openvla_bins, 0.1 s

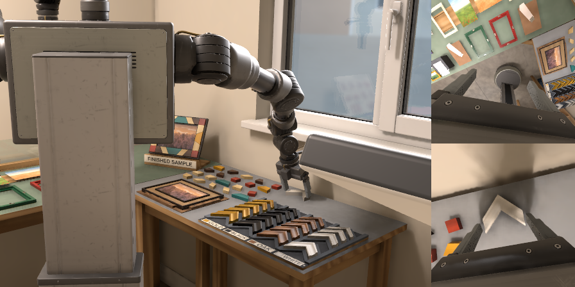R 300 173 1856, 27 85 45, 67 18 -72, 95. L -551 -288 1676, -2 97 23, 100 0 8, 110. Base. Camera 619, 2 -97 -23

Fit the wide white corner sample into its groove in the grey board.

128 129 128 128 128 128 220 128 128 128 128 128 128 255 128 128 128
